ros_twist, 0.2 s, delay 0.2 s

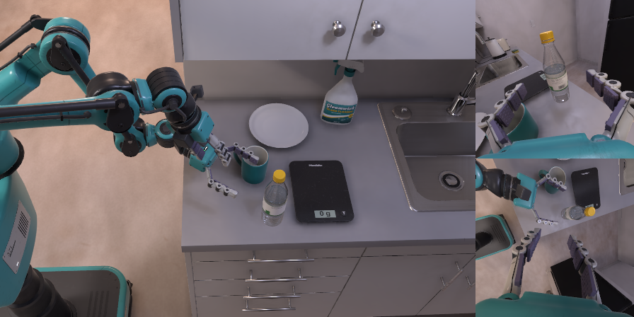R 641 33 314, 32 11 -94, 85 -46 24, 58. L 737 89 142, 85 -49 -17, -50 -87 0, 116. Camera 641 -629 1162, 6 61 -79, 100 -5 3

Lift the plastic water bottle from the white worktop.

right_twist: {linear: {x: 0.002, y: 0.000, z: -0.001}, angular: {x: 0.00, y: 0.00, z: 0.00}}
right_gripper: {position: 0.058}
left_twist: {linear: {x: 0.127, y: -0.071, z: -0.061}, angular: {x: -0.01, y: 0.01, z: 0.00}}
left_gripper: {position: 0.089}
